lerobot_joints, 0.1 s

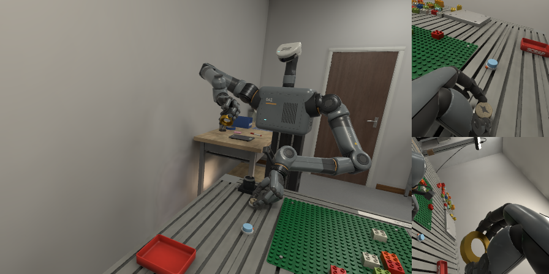R joints 124 96 -117 132 -147 7 -138, 525 -95 296, 72 19 -67, 21 86 47, 49, tips 17 14 124, 27 81 125, 6 78 124, -14 43 56. L joints 17 36 -46 109 -4 -64 125, 594 98 25, 41 -55 -73, -70 -70 14, 11, tips 15 -28 123, 25 -67 125, 6 -45 64, -14 -43 57. Torso joints 775. Base. Camera 1311 360 426, -79 -56 -23, -59 81 6
{"right_j1.pos": 123.6, "right_j2.pos": 96.2, "right_j3.pos": -117.0, "right_j4.pos": 132.3, "right_j5.pos": -146.8, "right_j6.pos": 6.9, "right_j7.pos": -138.3, "right_grip.pos": 51, "right_thumb_x.pos": 17.1, "right_thumb_y.pos": 14.3, "right_thumb_z.pos": 123.6, "right_index_x.pos": 26.6, "right_index_y.pos": 80.6, "right_index_z.pos": 124.8, "right_middle_x.pos": 5.6, "right_middle_y.pos": 78.5, "right_middle_z.pos": 124.4, "right_ring_x.pos": -13.5, "right_ring_y.pos": 42.7, "right_ring_z.pos": 56.3, "left_j1.pos": 16.9, "left_j2.pos": 36.2, "left_j3.pos": -46.2, "left_j4.pos": 109.1, "left_j5.pos": -3.8, "left_j6.pos": -64.3, "left_j7.pos": 124.8, "left_grip.pos": 12, "left_thumb_x.pos": 15.3, "left_thumb_y.pos": -28.1, "left_thumb_z.pos": 122.8, "left_index_x.pos": 25.3, "left_index_y.pos": -66.6, "left_index_z.pos": 124.7, "left_middle_x.pos": 5.6, "left_middle_y.pos": -45.1, "left_middle_z.pos": 63.8, "left_ring_x.pos": -13.6, "left_ring_y.pos": -42.8, "left_ring_z.pos": 56.6, "t1.pos": 774.6, "forward.pos": 0.0, "left.pos": 0.0, "turn_left.pos": 0.0}

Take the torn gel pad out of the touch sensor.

{"right_j1.pos": 123.6, "right_j2.pos": 96.2, "right_j3.pos": -117.1, "right_j4.pos": 132.3, "right_j5.pos": -146.8, "right_j6.pos": 6.9, "right_j7.pos": -138.3, "right_grip.pos": 35, "right_thumb_x.pos": 19.2, "right_thumb_y.pos": 36.3, "right_thumb_z.pos": 119.6, "right_index_x.pos": 25.6, "right_index_y.pos": 68.4, "right_index_z.pos": 123.5, "right_middle_x.pos": 5.6, "right_middle_y.pos": 68.5, "right_middle_z.pos": 122.3, "right_ring_x.pos": -13.4, "right_ring_y.pos": 42.5, "right_ring_z.pos": 56.4, "left_j1.pos": 16.5, "left_j2.pos": 35.9, "left_j3.pos": -46.4, "left_j4.pos": 108.3, "left_j5.pos": -4.5, "left_j6.pos": -63.5, "left_j7.pos": 125.0, "left_grip.pos": 0, "left_thumb_x.pos": 18.3, "left_thumb_y.pos": -33.1, "left_thumb_z.pos": 121.8, "left_index_x.pos": 25.3, "left_index_y.pos": -61.6, "left_index_z.pos": 123.7, "left_middle_x.pos": 5.6, "left_middle_y.pos": -45.1, "left_middle_z.pos": 62.8, "left_ring_x.pos": -13.5, "left_ring_y.pos": -42.9, "left_ring_z.pos": 56.5, "t1.pos": 774.6, "forward.pos": 0.0, "left.pos": 0.0, "turn_left.pos": 0.0}
